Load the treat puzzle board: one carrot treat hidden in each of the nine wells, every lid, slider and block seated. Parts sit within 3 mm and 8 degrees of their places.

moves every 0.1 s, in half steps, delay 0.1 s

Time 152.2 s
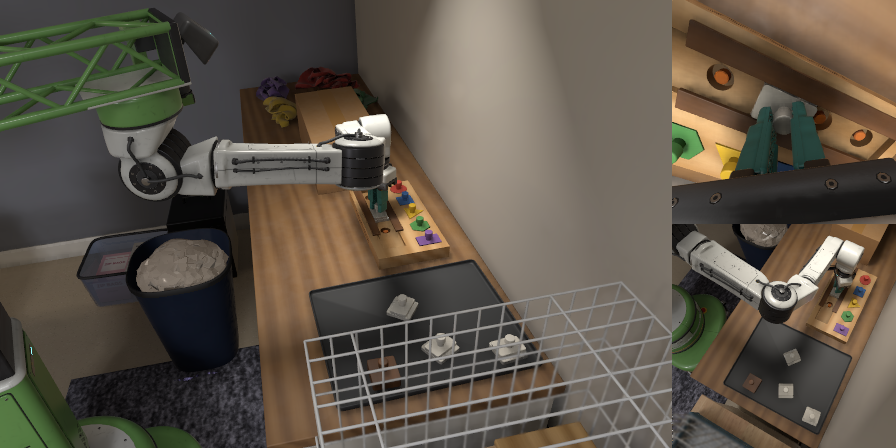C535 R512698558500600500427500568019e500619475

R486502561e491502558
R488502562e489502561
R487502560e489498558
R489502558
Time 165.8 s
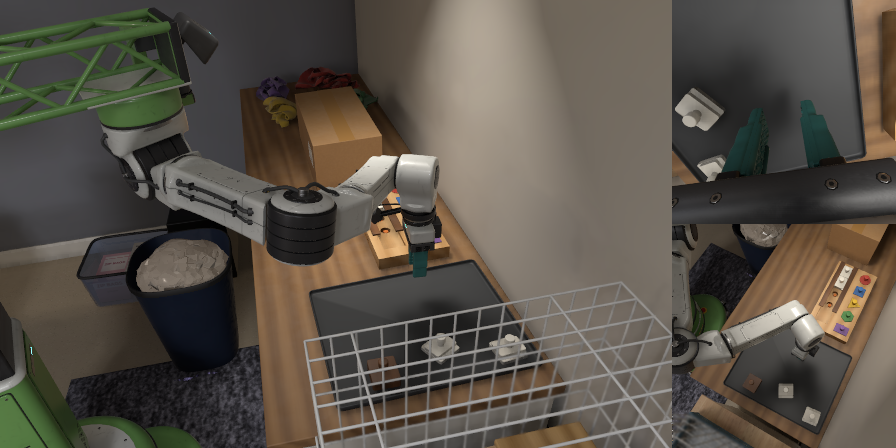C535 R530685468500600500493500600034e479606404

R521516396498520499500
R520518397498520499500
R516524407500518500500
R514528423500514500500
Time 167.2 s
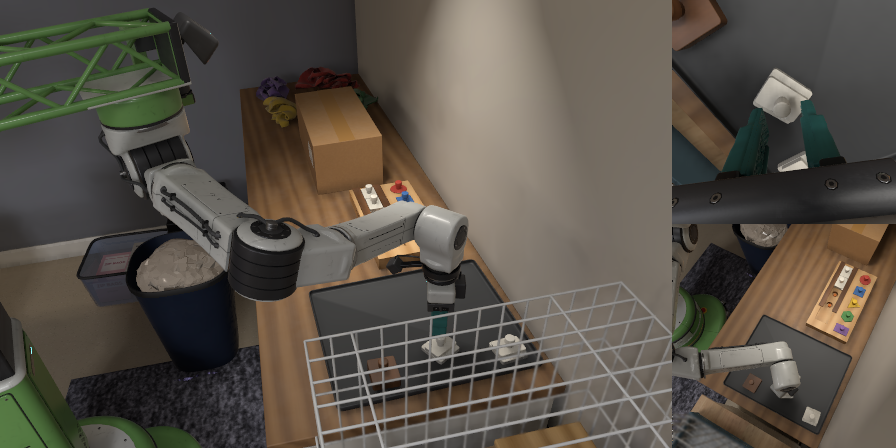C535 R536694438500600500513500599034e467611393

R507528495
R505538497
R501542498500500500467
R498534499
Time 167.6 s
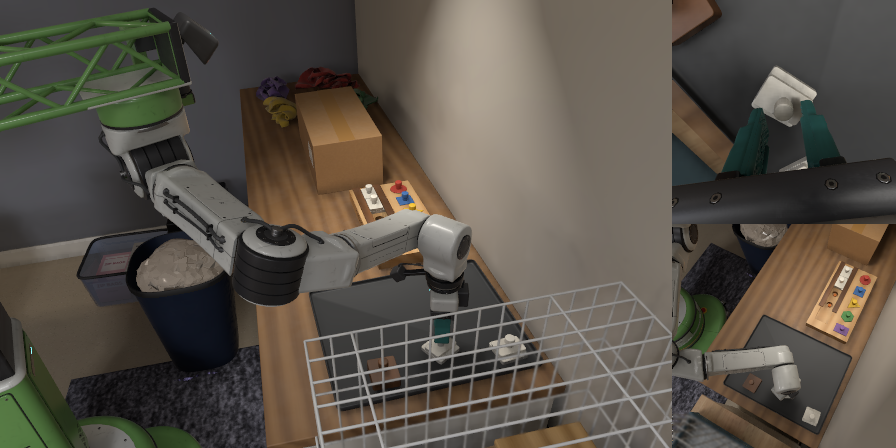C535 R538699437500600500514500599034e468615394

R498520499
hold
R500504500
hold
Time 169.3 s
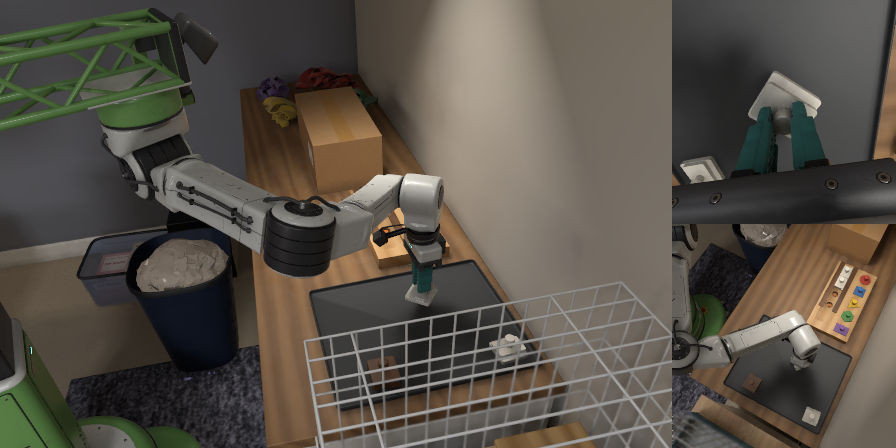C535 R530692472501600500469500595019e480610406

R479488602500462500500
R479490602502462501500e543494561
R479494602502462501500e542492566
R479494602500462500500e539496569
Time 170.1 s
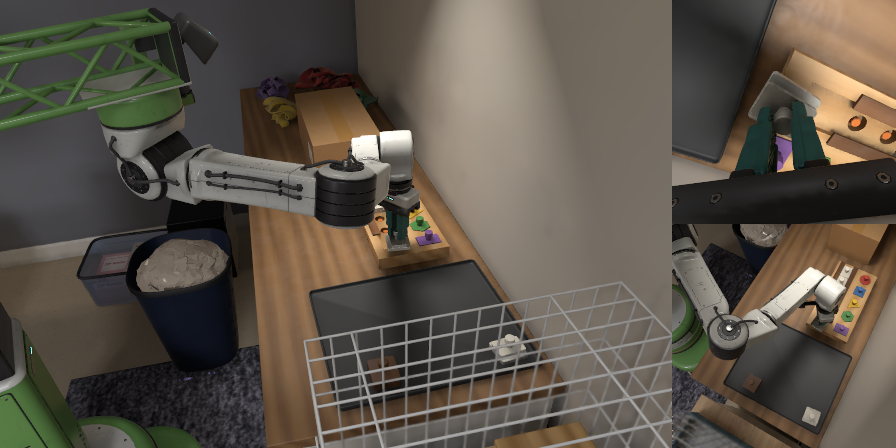C535 R521689514500600500423500564019e496611435

R490516556503482500500
R493524531
R497520510500498500500
hold
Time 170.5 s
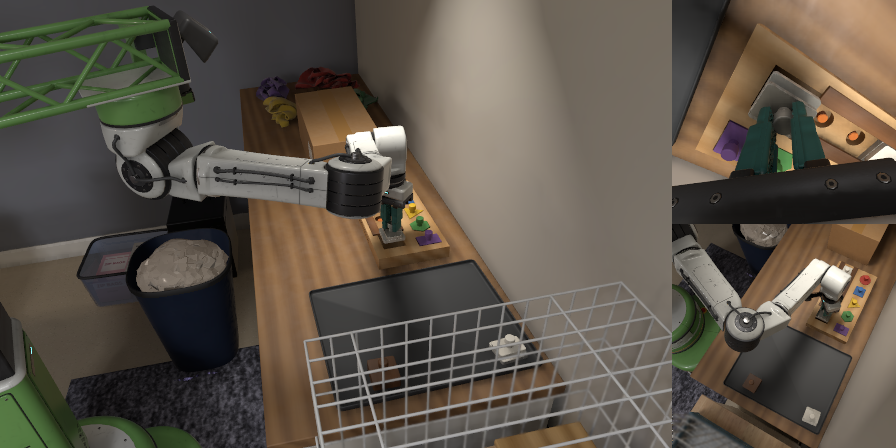C535 R519692522500600500418500558019e498613441

R500502500
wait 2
R500504500
R500508500
R498512499500502500500
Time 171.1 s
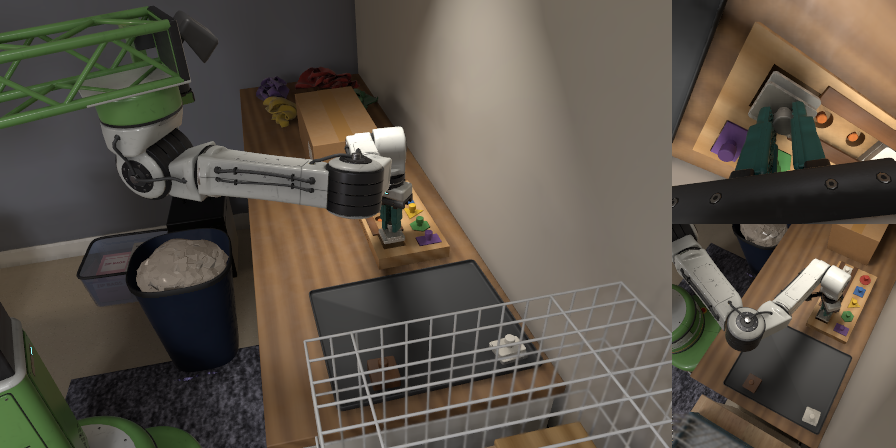C535 R519693522500600500418500558019e498614442

R498514499
R500514500
R500514500
R500514500
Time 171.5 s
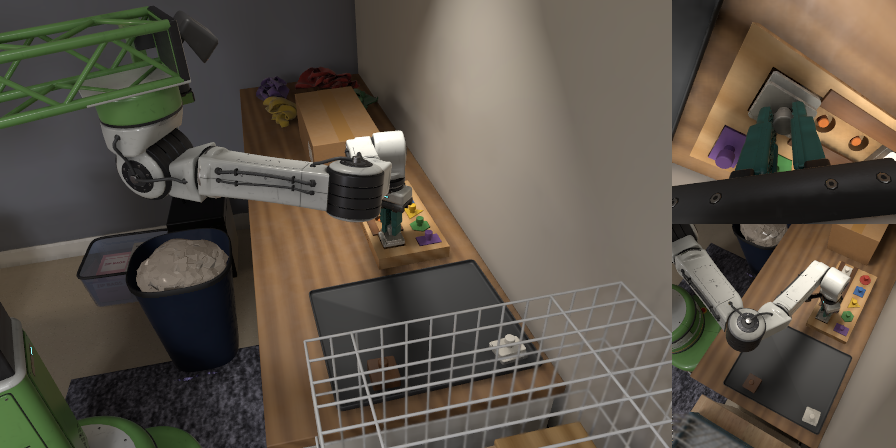C535 R519695522500600500419500558019e498615442

R500512500
R500512500
R500514500
hold
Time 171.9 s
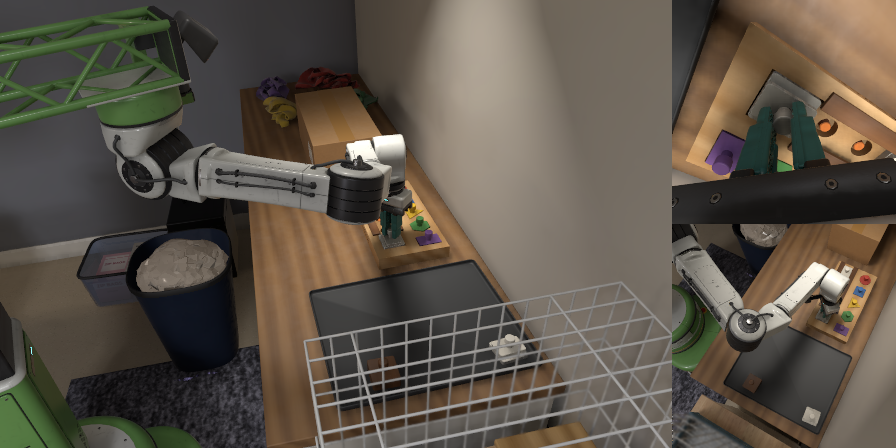C535 R519698522500600500419500558019e498617442

hold
hold
R497502510
R494502523
R491502539e509494533
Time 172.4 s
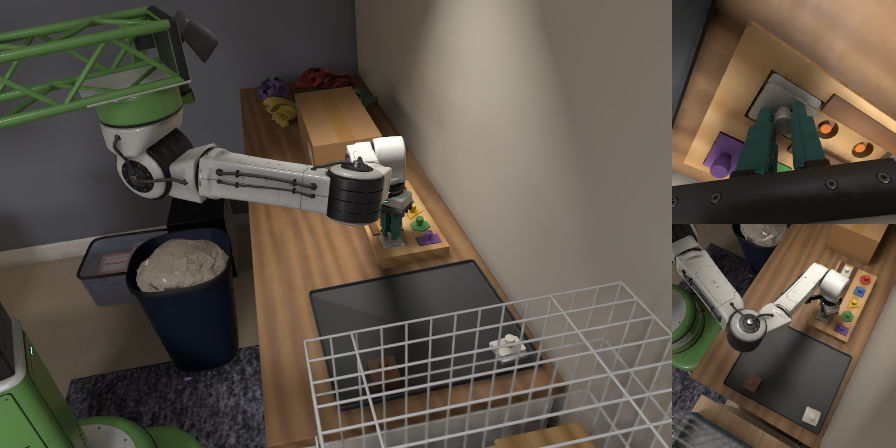C535 R519698524500600500419500558019e498618444

R489502551
R489502558
R489502558
R489502558
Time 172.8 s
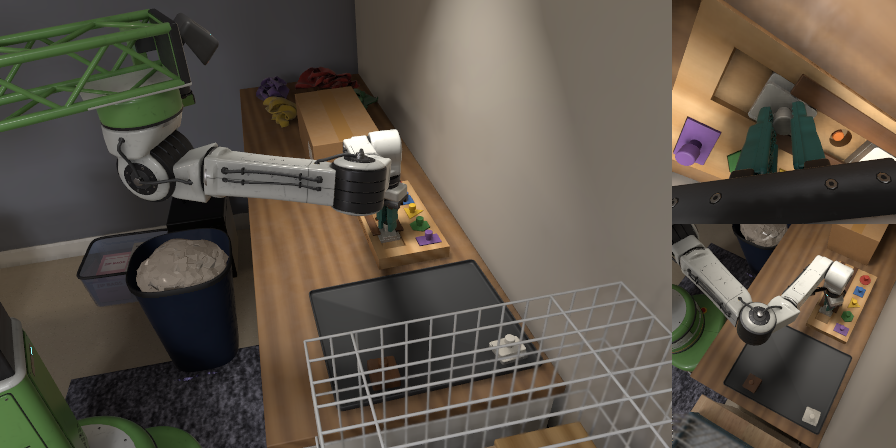C535 R517698534500600500419500558019e500619455

R490502556
R490502554e504496552
R488502550
R491502539
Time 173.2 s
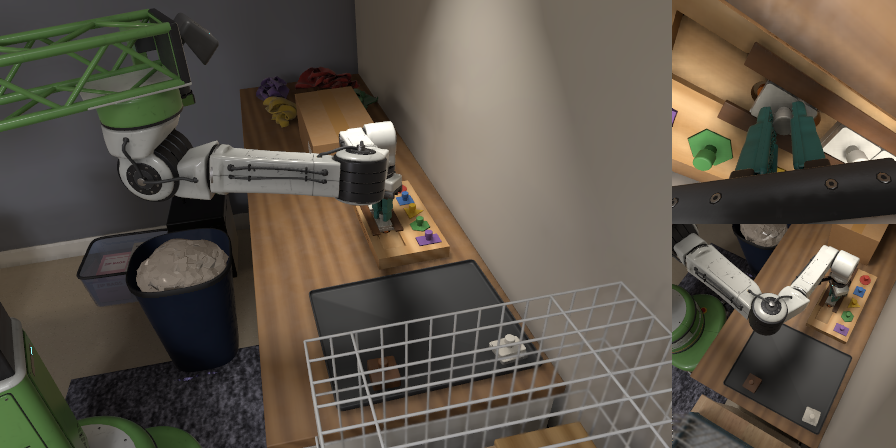C535 R515698546500600500419500559019e501619465

R494502529500500500511
R497502516
hold
hold
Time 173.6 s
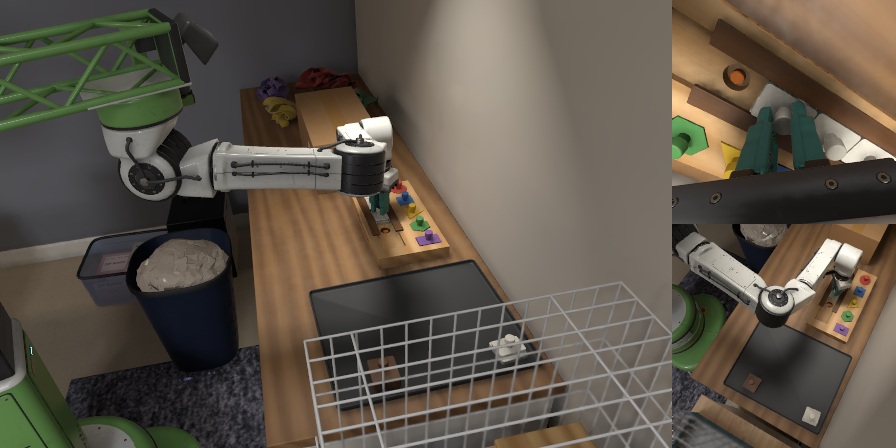C535 R513698551500600500419500558019e500620469

hold
hold
hold
hold
R500486500
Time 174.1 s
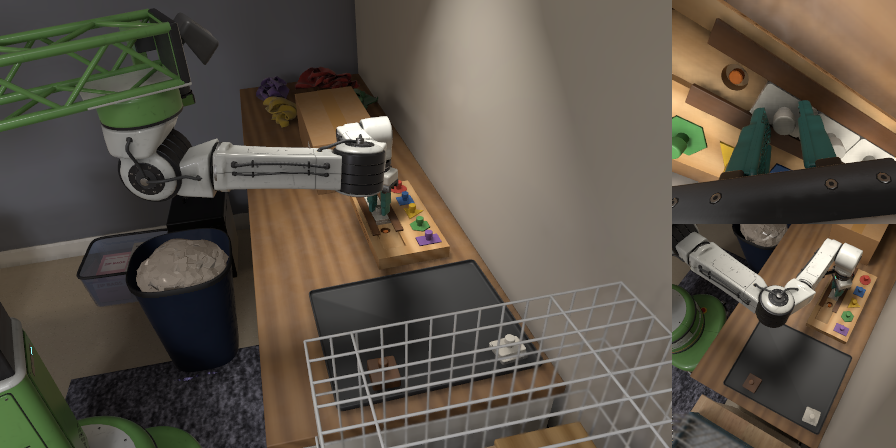C535 R513698551500600500419500558030e500620469

R501470496
R513458475500506500500
R525454448500514500504e502464447
R537460424500522500500e498462426
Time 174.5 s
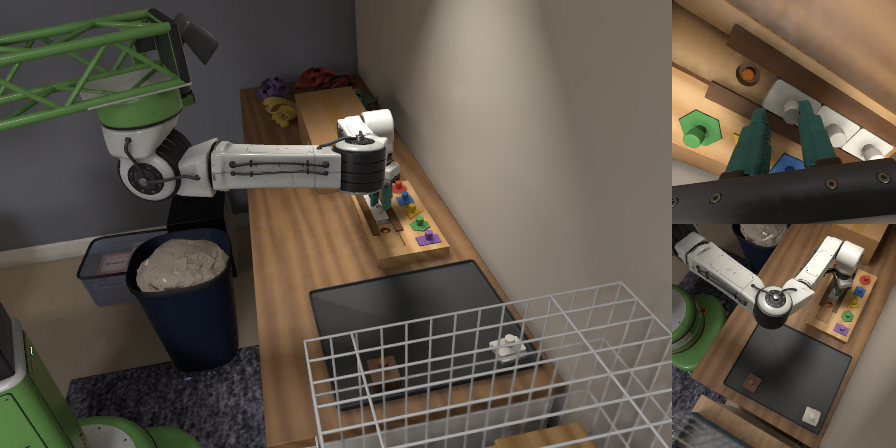C535 R516690546500600500422500562030e501615463

R542474411500526500500e495474421
R547486404500528500500e490482417
R546490403500528500500e486484419
R547490402500528500500e484484425
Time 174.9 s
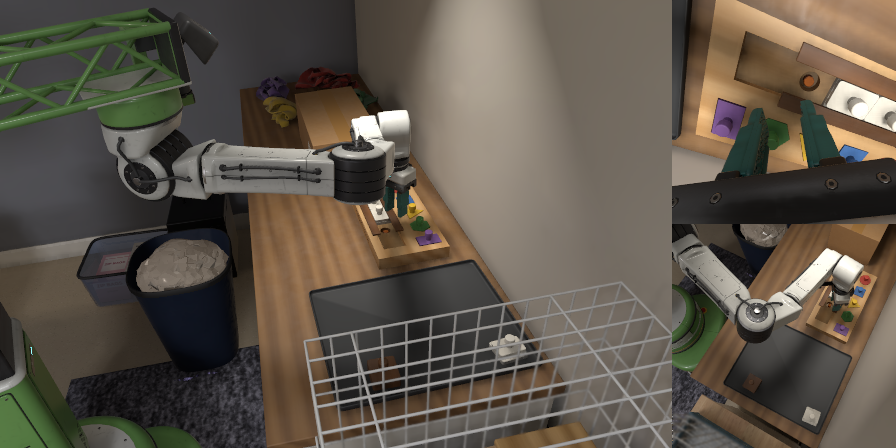C535 R526686526501600500436500576034e499611446

R547494402500528500500e483486432
R549496403499528502500
R547498402499528502500
R547498402500530500500
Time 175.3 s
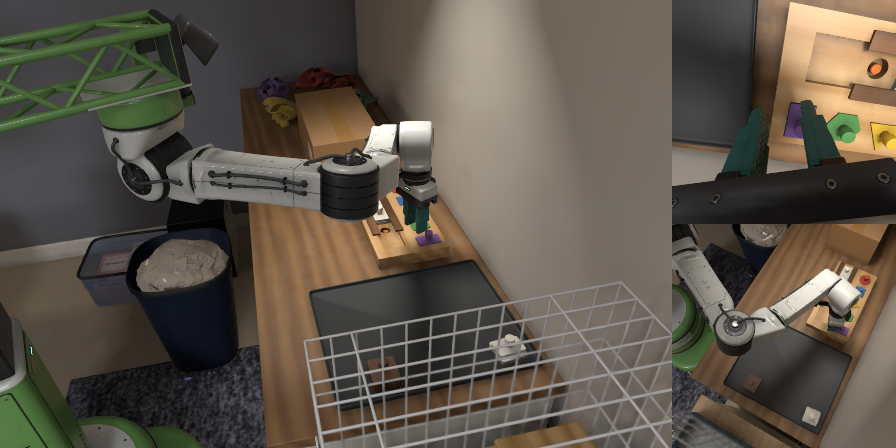C535 R535684509500600500450500587034e496610435

R547500402500530500500e478490445
R549502403500528500500e480486455
R547502402498528499500
R547504402498528499500
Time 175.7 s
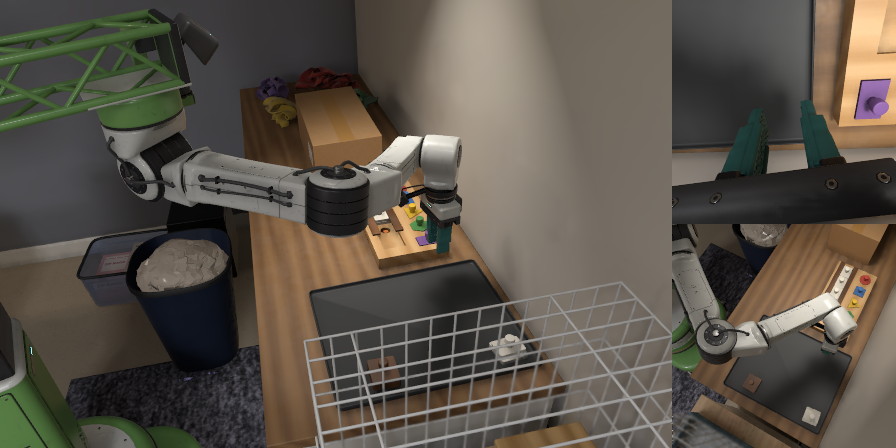C535 R545684488500600500470500595034e492609424

R549506403500528500500
R549506403500528500500e485502475
R547508402500530500500e488498480
R546510403498530499500e490498484
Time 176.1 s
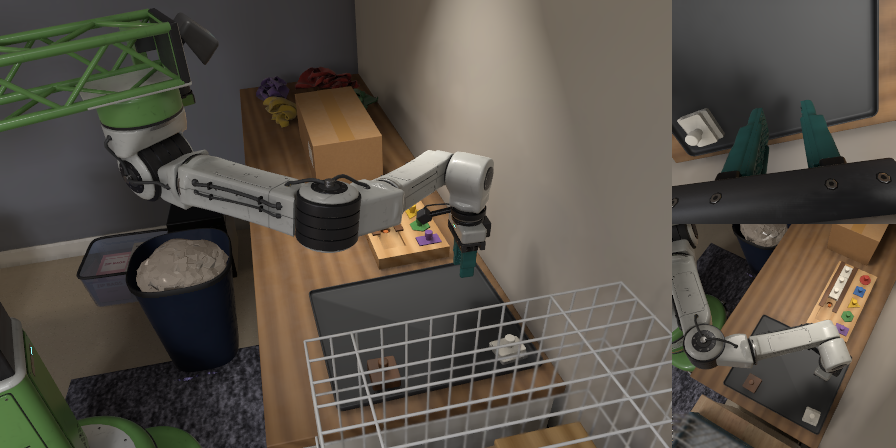C535 R555685467500600500490500600034e488611417

R547512402498528499500e494506492
R549514403500528500500e500510500
R546518406500528500500e501512506
R539528418498524499500e508522512
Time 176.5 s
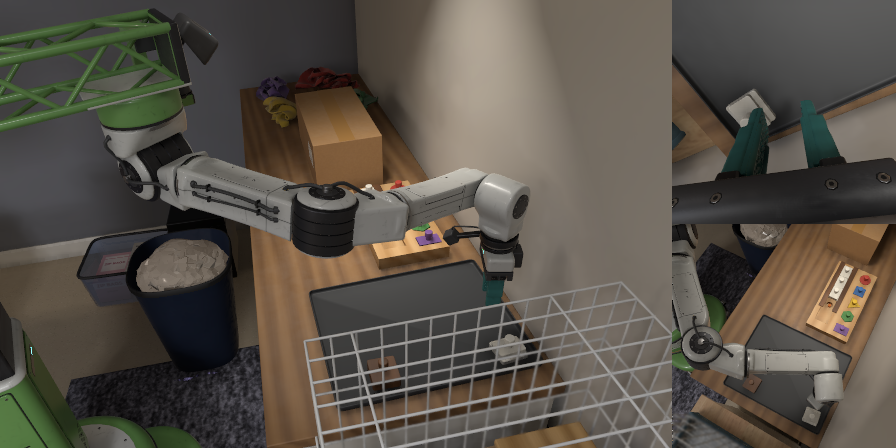C535 R566689444499600500514500599034e487614416

R533524431498518499500e507516516
R521534455498512499500e510520516
R512530479e507516511
R505520494e503508505
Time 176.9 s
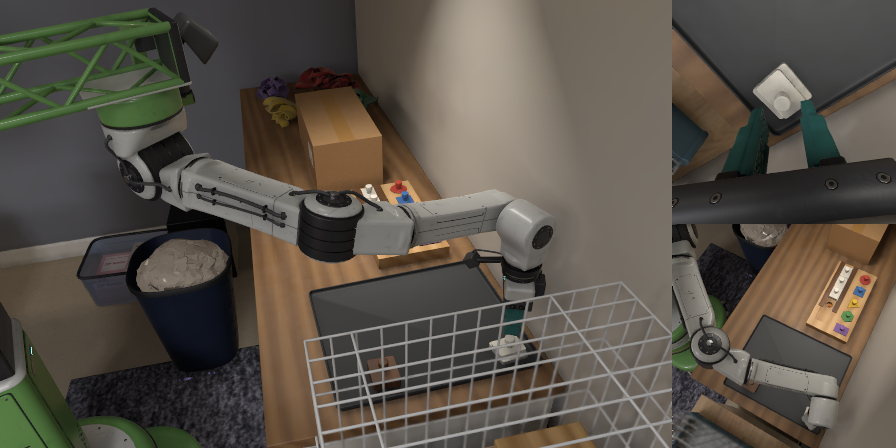C535 R571694434500600500524500597034e489618419

R501508498e498500499
Re501496498
hold
hold
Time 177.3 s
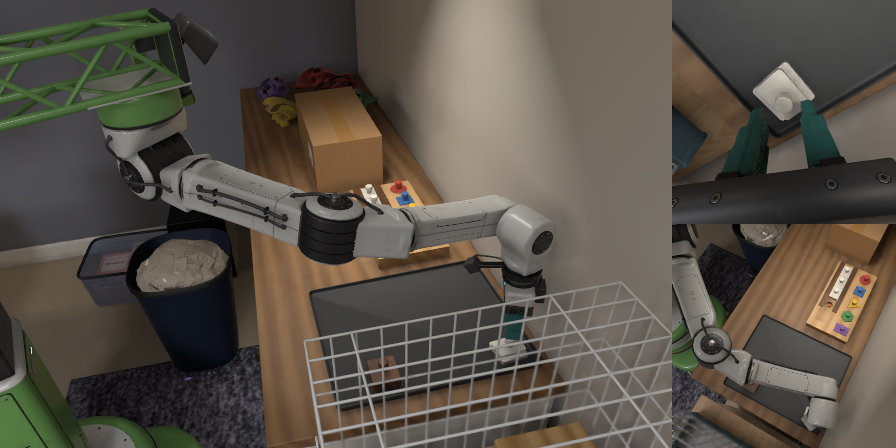C535 R571695434500600500523500597034e489618419

R498516499
R497530500
R497542500
R499542502500500500467
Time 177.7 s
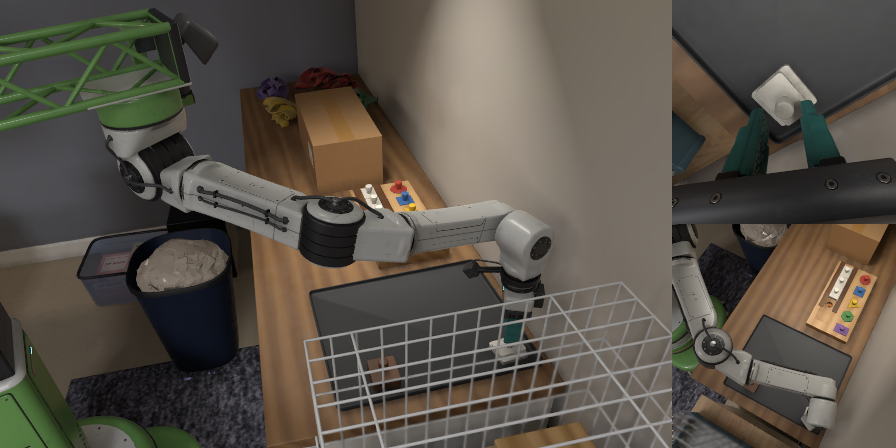C535 R571699434500600499523500597034e488620420

R500532500
R500518500
R500508500
hold
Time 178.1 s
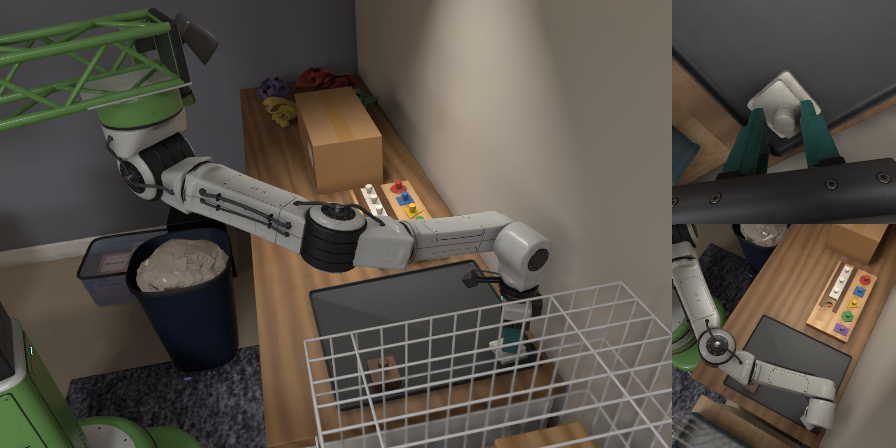C535 R571704433500600499524501597028e489624421

R500502500
hold
hold
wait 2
R499486502
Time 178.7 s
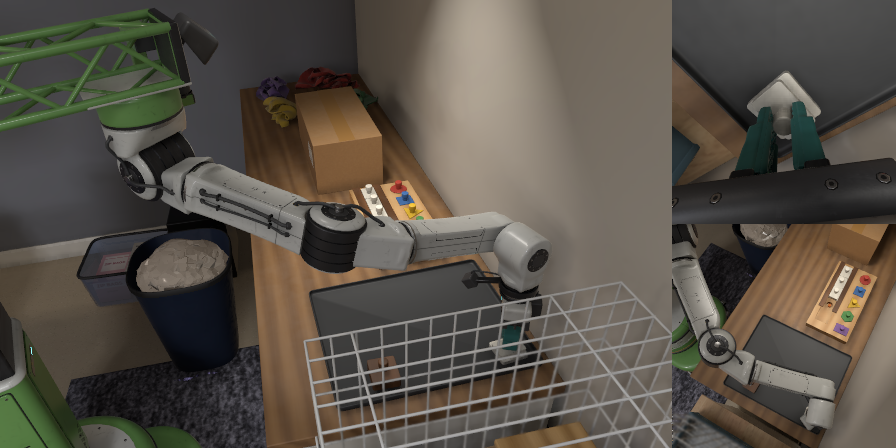C535 R571704434500600499523501597019e489624421

R495468509500498500500e493470484
R482460529500486500500e489462473
R468462551502474501500e489466470
R460470568502466501500e486470473
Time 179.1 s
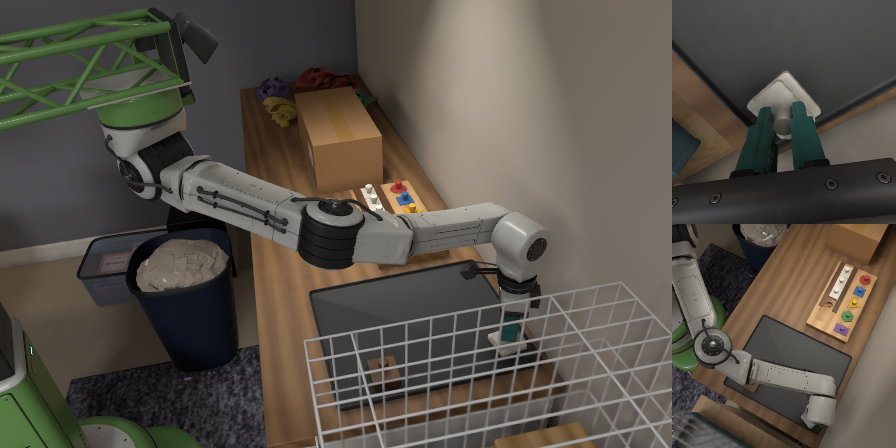C535 R568698438501600499517500599019e487619417

R458476574502464501500e490470481
R456480575500462500500
R456486575500462500500
R456486575500462500500
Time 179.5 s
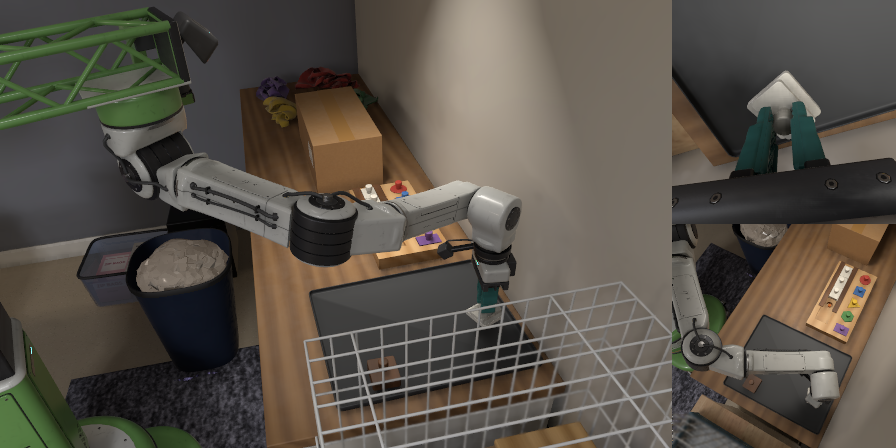C535 R561693451501600500494500600019e486615414

R456488575502464501500
R457490578502464501500e506486508
R455492577499462502500e510484513
R455494577499462502500e510486516
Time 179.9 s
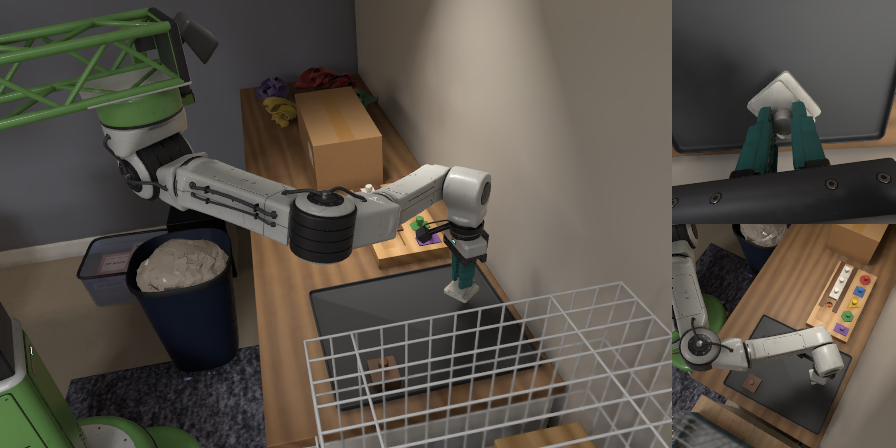C535 R550690469501600500464500593019e487613415

R455494577502462501500e515486523
R455496577502464501500
R455498577500464500500
R457496578500462500500
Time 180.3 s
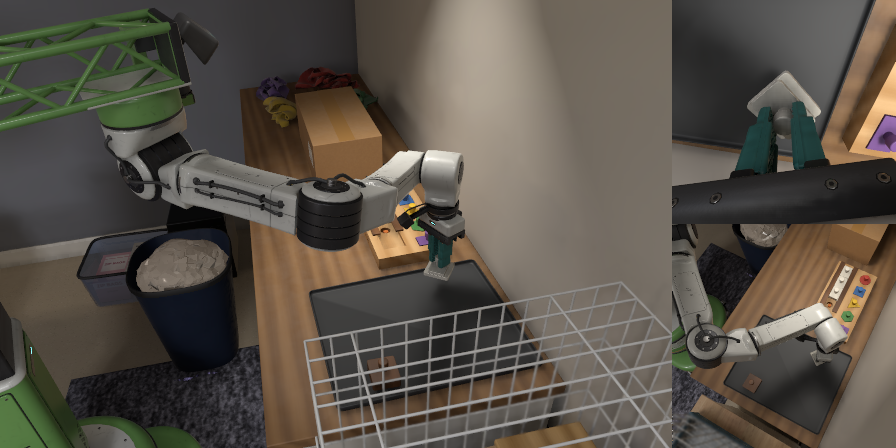C535 R542689483500600500442500582019e489611419

R455498577500462500500e519494536
R455500577502462501500e521490541
R455502577502462501500
R455504577500464500500
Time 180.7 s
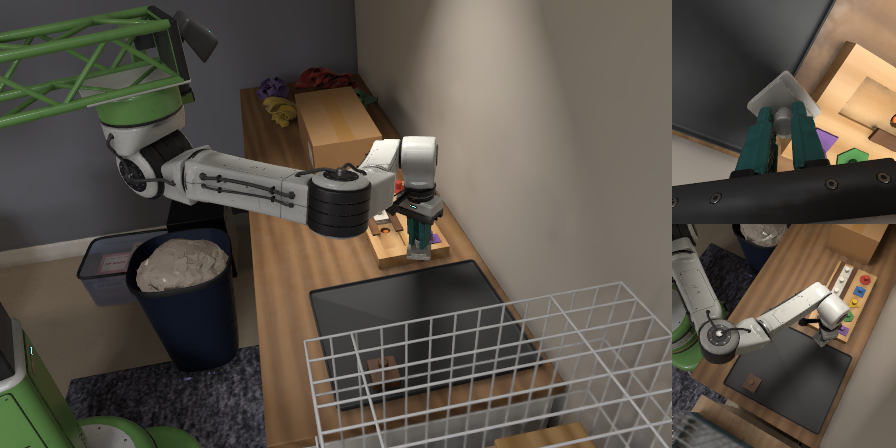C535 R533688500500600500422500563019e493610426

R456502575500464500500
R459510572500466500500e518504551
R461514566500472500500e516502550
R472520547500482500500e510504534
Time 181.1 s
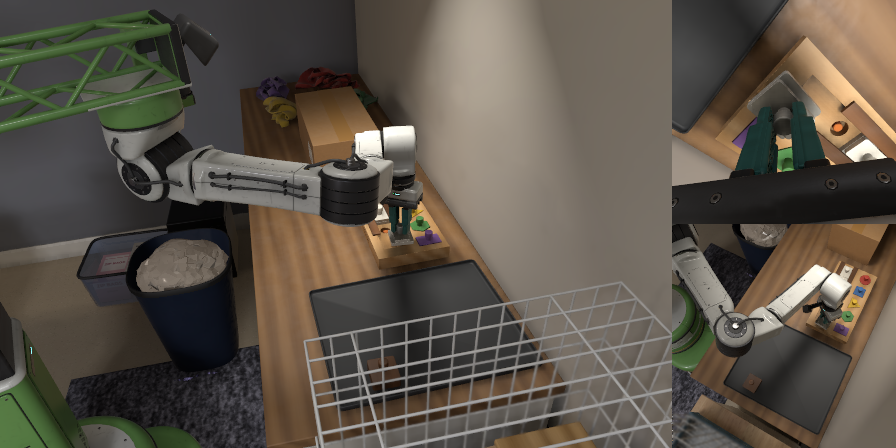C535 R523688515500600500408500540019e496612436

R485526524e504512517
R495514509e500504503
R497508503
hold
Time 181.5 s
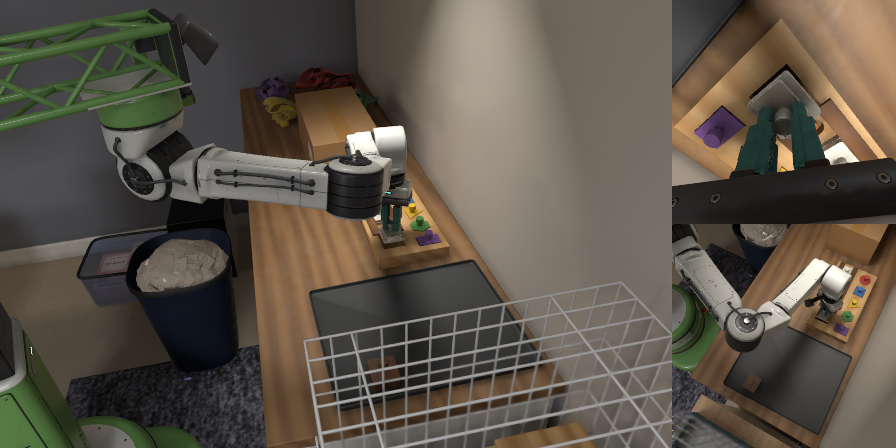C535 R519692522500600500406500533019e498614441

hold
hold
R500504500
R500508500
R500512500
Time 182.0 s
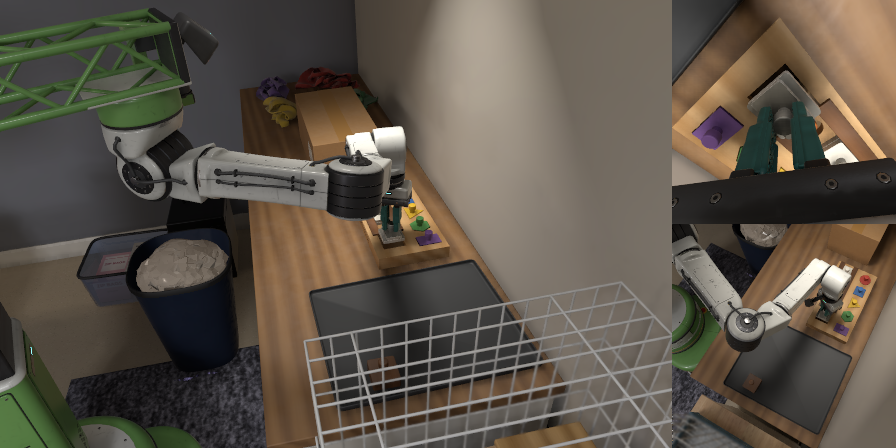C535 R519693522500600500406500533019e498614442

R500514500
R500514500
R500512500
R500512500
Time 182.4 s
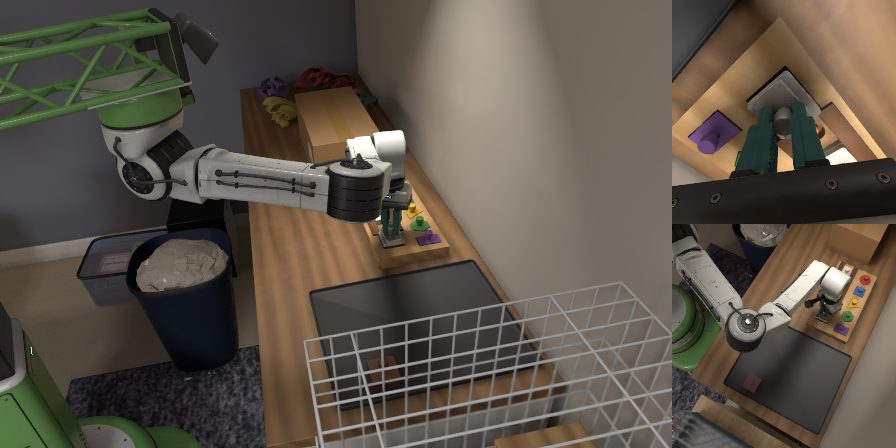C535 R519695522500600500406500533019e498616442

R500514500
R500514500
R500514500
R500510500
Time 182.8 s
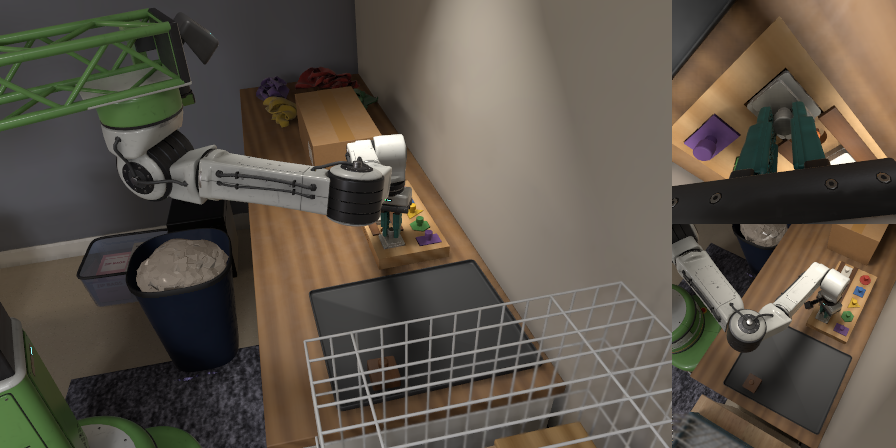C535 R519698522500600500406500533019e498617442

R500506500
hold
hold
R497502510
R495502522
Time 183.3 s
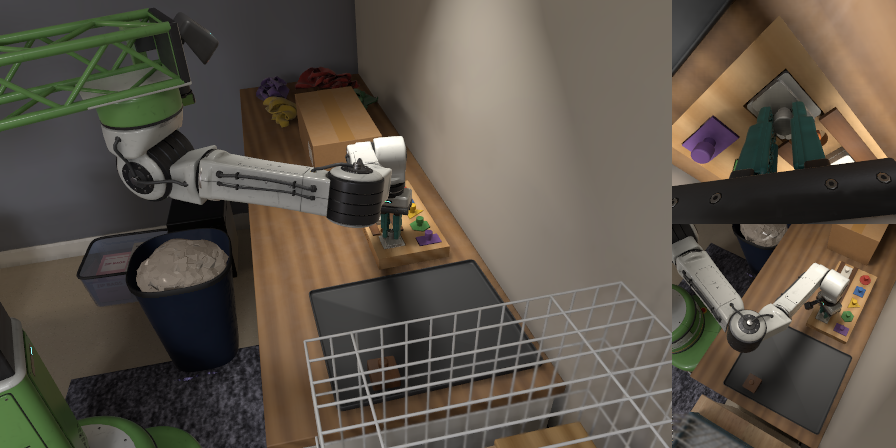C535 R519698522500600500406500533019e498618442

R492502535
R490502544e508496535
R490502546e508494540
R493502543e507496539
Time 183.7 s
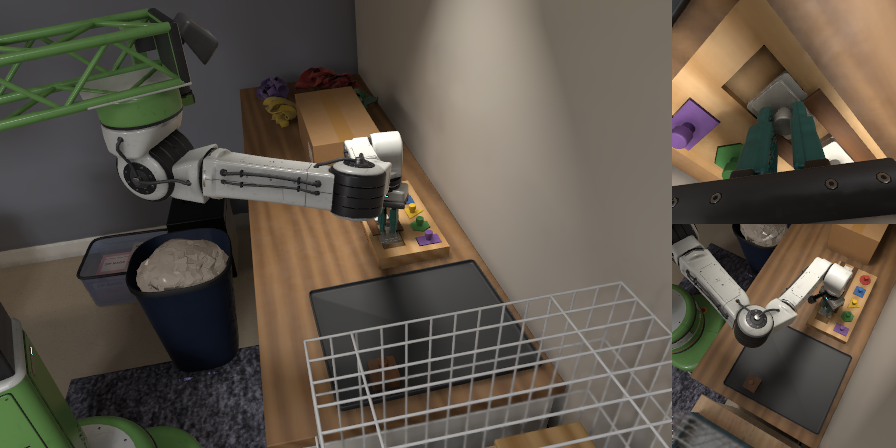C535 R517698531500600500406500533019e499619450

R492502535
R495502525501500498511
R497502513
hold
